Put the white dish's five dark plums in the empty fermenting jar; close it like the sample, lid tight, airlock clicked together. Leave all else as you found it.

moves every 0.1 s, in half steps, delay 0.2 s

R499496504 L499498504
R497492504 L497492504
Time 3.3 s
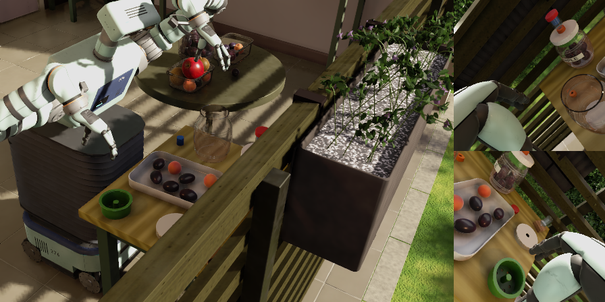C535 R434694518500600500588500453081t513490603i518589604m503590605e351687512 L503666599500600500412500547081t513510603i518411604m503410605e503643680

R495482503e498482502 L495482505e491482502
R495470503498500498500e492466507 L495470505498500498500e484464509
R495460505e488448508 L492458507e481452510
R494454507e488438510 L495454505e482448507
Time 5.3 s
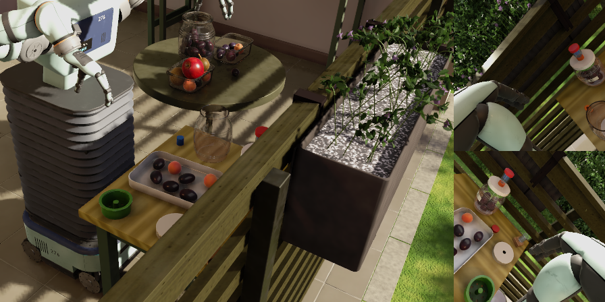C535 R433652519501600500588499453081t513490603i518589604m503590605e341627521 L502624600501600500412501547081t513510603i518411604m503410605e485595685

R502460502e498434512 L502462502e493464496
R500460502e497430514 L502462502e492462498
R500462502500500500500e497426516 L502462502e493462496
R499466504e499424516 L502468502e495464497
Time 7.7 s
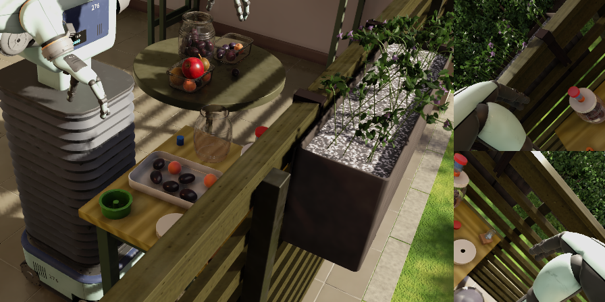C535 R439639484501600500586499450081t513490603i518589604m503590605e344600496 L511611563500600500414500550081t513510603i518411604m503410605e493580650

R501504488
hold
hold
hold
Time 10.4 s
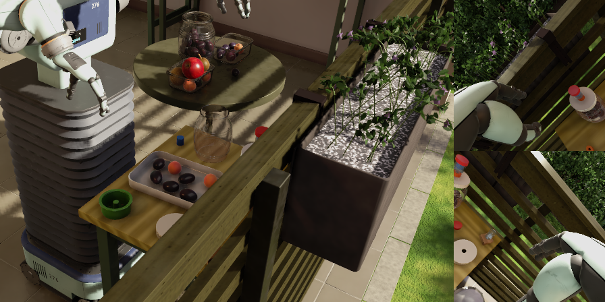C535 R439639484500600500586500450081t513490603i518589604m503590605e344600496 L510611563500600500414500550047t514461602i519402600m503401603e492580649

L481580486502514502500
L477592485502516502500
L473598482502518502500
L473598482500518502500
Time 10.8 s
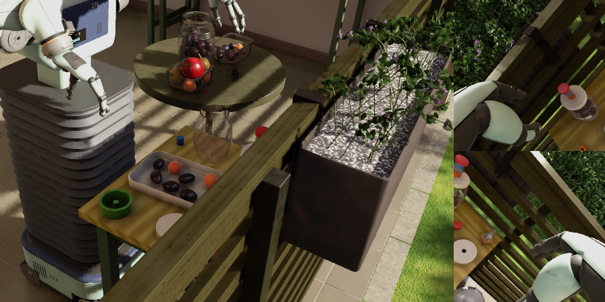C535 R439639484500600500586500450081t513490603i518589604m503590605e344600496 L507625560499600501418499558047t514461602i519402600m503401603e497587648

L475598483500518502500
L475600484502518502500
L475600484502518502500
L475598483502518502500
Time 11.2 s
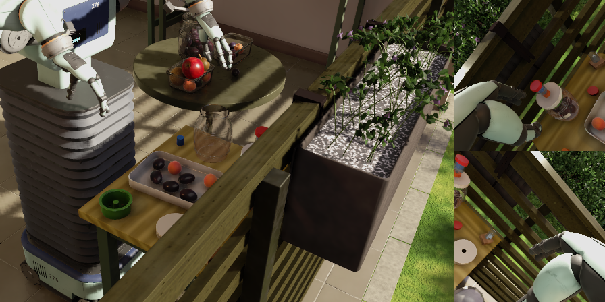C535 R439639484500600500586500450081t513490603i518589604m503590605e344600496 L501648555498600502427497568047t514461602i519401600m503401603e502599643

L475598481502516502500
L475598483500516502500
L475598483500518500500
L475598483502518500500
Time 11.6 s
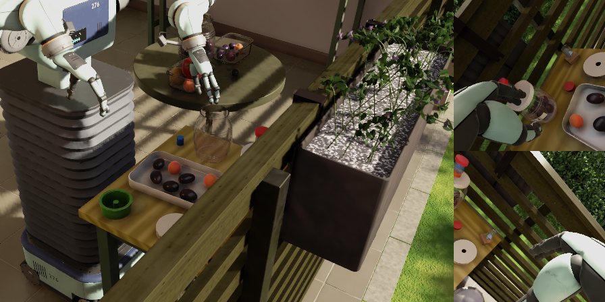C535 R439639484500600500586500450081t513490603i518589604m503590605e344600496 L496671550496600504437494577047t514461602i519401600m503401603e504613637

L475600483502518502500
L477600483500518502500
L481598486500516500500
L484594488500516500500
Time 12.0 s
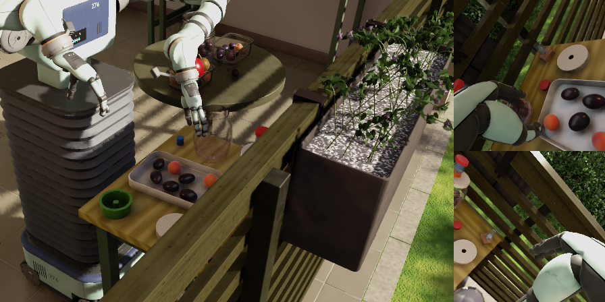C535 R439639484500600500586500450081t513490603i518589604m503590605e344600496 L491694546496600507448492585047t514461602i519401600m503401603e504629631

L491578494500512500500e487552485
L498558500500508500500
L499530504
L499506504
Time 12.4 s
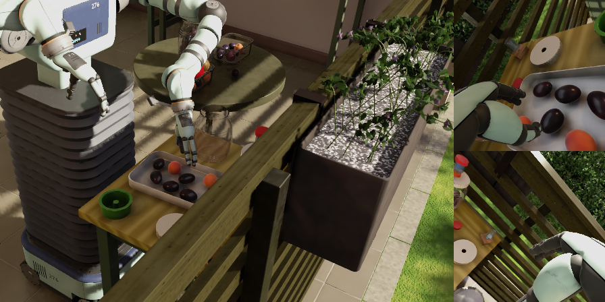C535 R439639484500600500586500450081t513490603i518589604m503590605e344600496 L488713543496600508457491590047t514461602i519401600m503401603e501641627

hold
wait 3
L500496500
hold
L500496502
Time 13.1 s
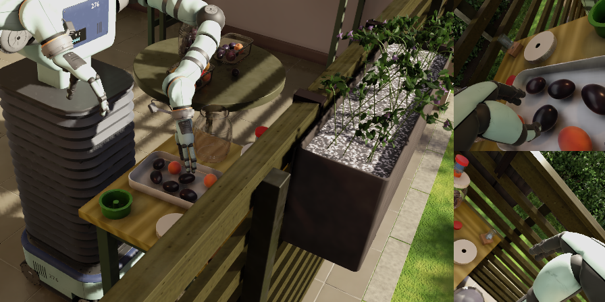C535 R439639484500600500586500450081t513490603i518589604m503590605e344600496 L488716543497600508458491590048t514461602i519400599m503401603e501642627

hold
hold
L500518500t501499499
L501538496
L499540496
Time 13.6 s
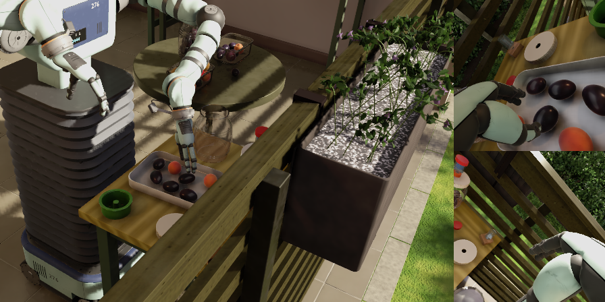C535 R438639484500600500586500450081t513490603i518589604m503590605e344600496 L488718543497600508458491590047t514460602i519400599m503401603e501643627

L498534500
L498524502
L502518500
L503514496
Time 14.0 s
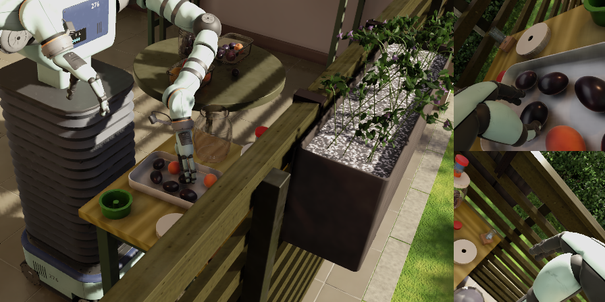C535 R439639484500600500586500450081t513490603i518589604m503590605e344600496 L488726542496600508458491590047t514460601i519400599m503401603e498649625

L501512494
Lt500499500
Lt500498499
Lt500499500
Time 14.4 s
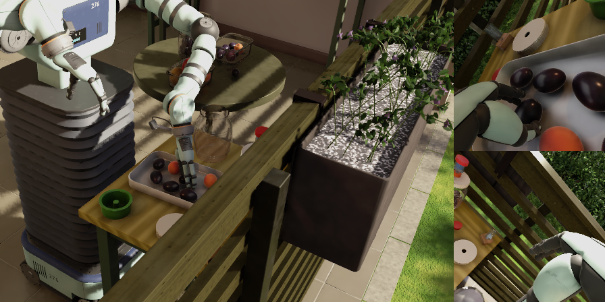C535 R439639484500600500586500450081t513490603i518589604m503590605e344600496 L489729541496600508458491590046t514460601i519400599m503401603e497651624

hold
L500498502t500501500
Li499507503m500509502
Li500508504
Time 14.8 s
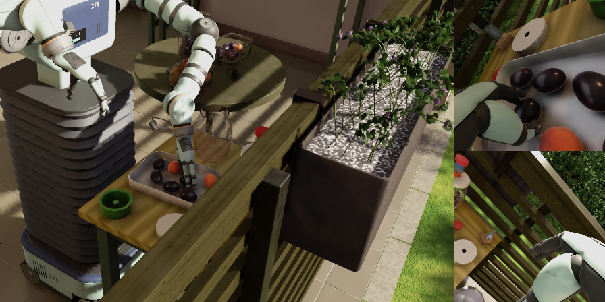C535 R439639484500600500586500450081t513490603i518589604m503590605e344600496 L489729541497600508458491590046t514459601i519400599m503401603e497651624

Li501508504m500509502
Li501509503m500509501
Li500509503m500509501
Li499509502m500509500
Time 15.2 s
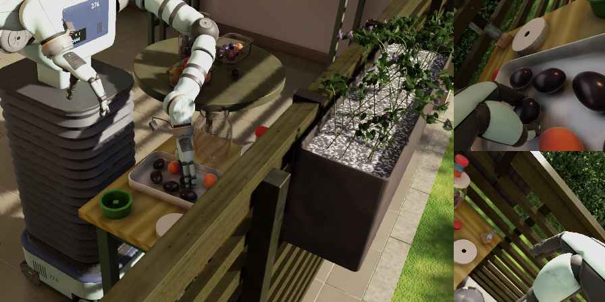C535 R439639484500600500586500450081t513490603i518589604m503590605e344600496 L489729540497600508458491590035t514459601i519411604m503412606e497651624

Lt500498499i499509502m500507500
Lt500495498i499509502m500508500
Lt500493497i499509501m500509500
Lt501491496i499509501m500509499
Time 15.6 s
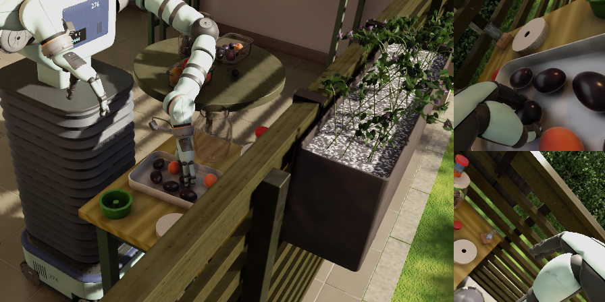C535 R439639484500600500586500450081t513490603i518589604m503590605e344600496 L489729540497600508458491590030t514462602i518419606m503420606e497651624

Lt501489496m500509500
Lt501488495m501508499
hold
L499488504
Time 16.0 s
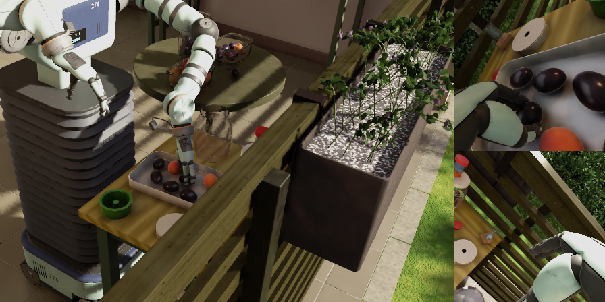C535 R439639484500600500586500450081t513490603i518589604m503590605e344600496 L489729540497600508458491590027t514462602i518422607m503423606e497651624

L500468502
L500448502
L499434504504498503500e513452499
L501420506507496504500e513438497
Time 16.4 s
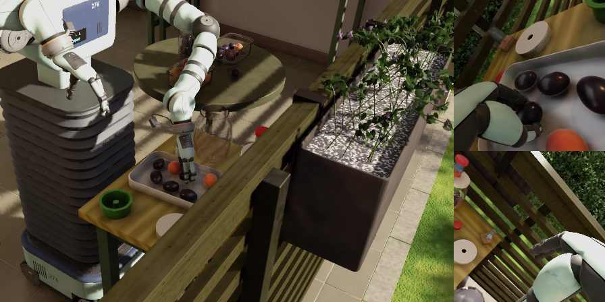C535 R439639484500600500586500450081t513490603i518589604m503590605e344600496 L489723541497600508458492590027t514462602i518422607m503423606e499648625

L504406509507496504500e512430501
L507398516509496504500
L511398527511496504500
L516406540513494505500
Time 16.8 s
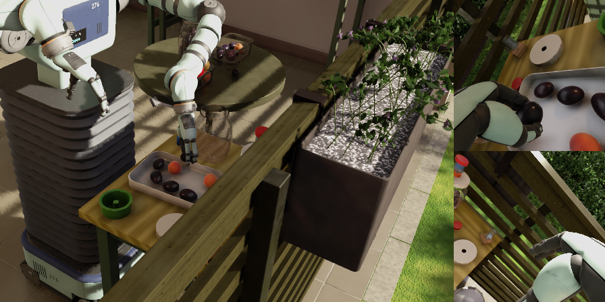C535 R439639484500600500586500450081t513490603i518589604m503590605e344600496 L490704542494599513456485589027t514462602i518422607m503423606e502633626

L523416556513494505500
L530432572511496504500
L537452585511496504500
L540470592511494504500
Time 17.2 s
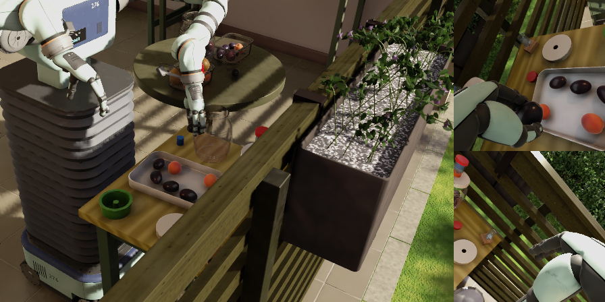C535 R439639484500600500586500450081t513490603i518589604m503590605e344600496 L494686554490597521453476585027t514462602i518422607m503423606e505619635

L540480592511494504500
L537484585509496504500
L530488570507498504500
L520492549505498503500
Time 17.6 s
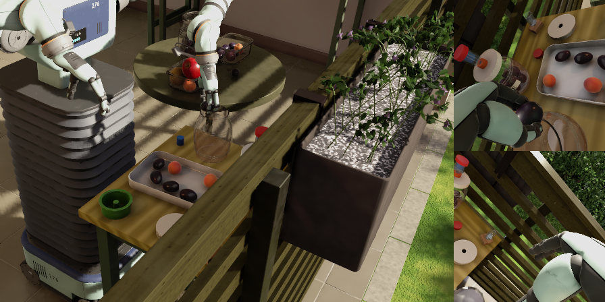C535 R439639484500600500586500450081t513490603i518589604m503590605e344600496 L503682573486595528451469582027t514462602i518422607m503423606e508614652

L509494524
hold
L500498502502500500500
hold
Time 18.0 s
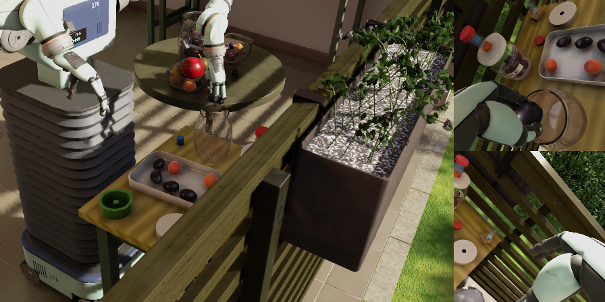C535 R439639484500600500586500450081t513490603i518589604m503590605e344600496 L505681580484594530451467580027t514462602i518422607m503423606e508613658

hold
hold
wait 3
L498518502496500499500
L498538502493500496500
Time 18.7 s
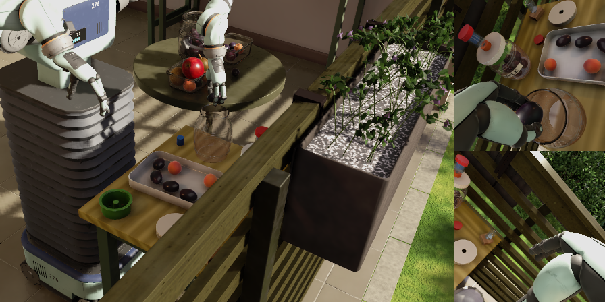C535 R439639484500600500586500450081t513490603i518589604m503590605e344600496 L505681580484594530451466580027t514462602i518422607m503423606e508613657

L498544502493500496500
L500544502494498499500
L499546504500500502500
L497548504503500505500
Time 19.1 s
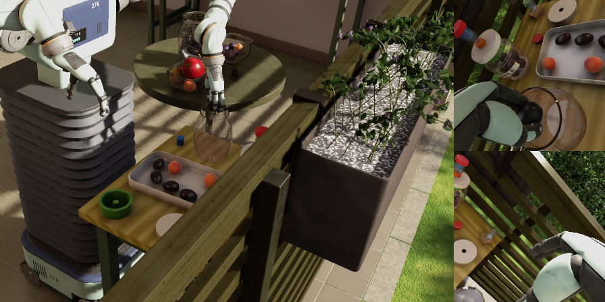C535 R439639484500600500586500450081t513490603i518589604m503590605e344600496 L505691579486595526450470581027t514462602i518422607m503423606e509620658

L497550504507500506500
L497552504511500506500
L500554502515500507500
L499558504515500507500
